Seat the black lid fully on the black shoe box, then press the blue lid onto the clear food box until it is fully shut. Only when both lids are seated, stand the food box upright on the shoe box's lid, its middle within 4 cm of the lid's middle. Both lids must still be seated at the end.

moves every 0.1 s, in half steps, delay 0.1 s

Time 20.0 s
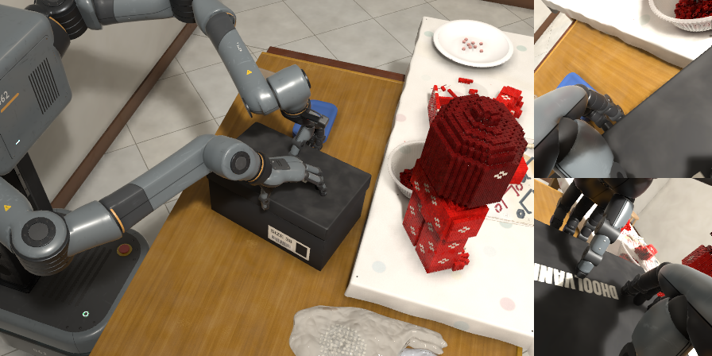C549 R517737445518598505589481541096t517487621i529606623m506607624r482607621e410700386 L526738476483596476445471422078t517500624i528406625m506406625r483406621e461676537

R501520497512500499500 L497508485510502500500
R501510502 L496504488
R501502504504502499500
hold
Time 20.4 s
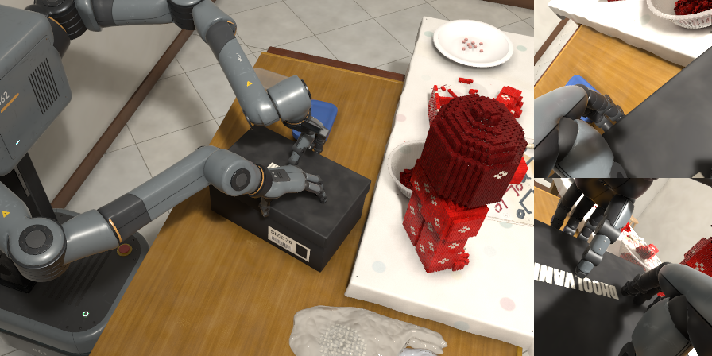C549 R518740444518598510589479540096t517487621i529606623m506607624r482607621e409703386 L526739475483597481445475421078t517500624i528406625m506406625r483406621e461677534

hold
Li499509500m500503500
hold
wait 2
R501508509t503505501 L495510493i499508501
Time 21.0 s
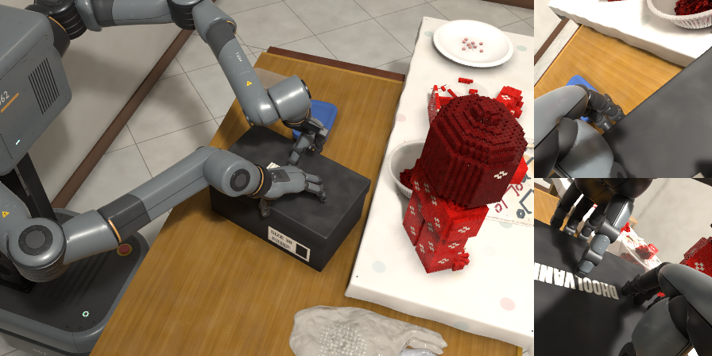C549 R517740444518598510589479540096t517487621i529606623m506607624r482607621e409703385 L526739475483597481444475421077t517500624i528407624m506406624r483406621e461677534

R501518509 L497522495
R501522509 L495524496e500502500
R501520509 L495520496
R500512510 L495512493
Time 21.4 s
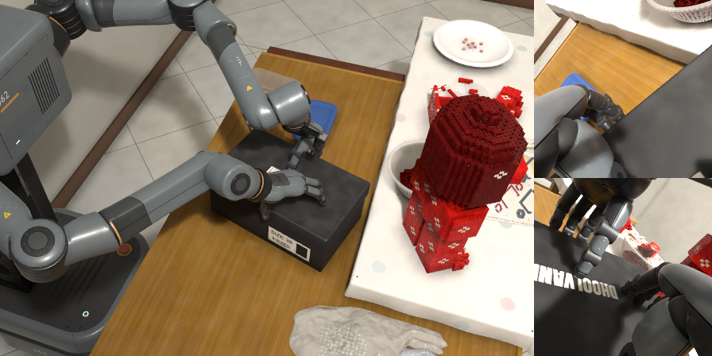C549 R518744444518598510589479540096t517487621i529606623m506607624r482607621e408705386 L526743475483597481444475421078t517500624i528406625m506406624r483406621e461677534

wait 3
Lm500502501
L495500493
Rt504504501m500500501
hold
Lm500503500
R500500507
